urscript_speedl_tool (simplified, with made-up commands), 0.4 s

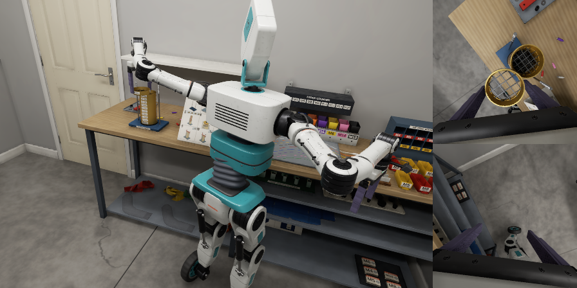R 608 637 810, 0 100 0, -75 0 -66, 128. L -412 477 1548, 0 100 0, 71 0 71, 105. Base. Camera 750, 3 46 89, 100 -7 0

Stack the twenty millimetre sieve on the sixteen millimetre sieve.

right: speedl(in_tool([0.000, 0.000, 0.000, 0.00, 0.00, 0.00]), a=5)
right: rq_move(0)
left: speedl(in_tool([0.114, 0.139, 0.008, 0.00, 0.00, 0.00]), a=5)
left: rq_move(69)
set_base([0.000, 0.000, 0.000])
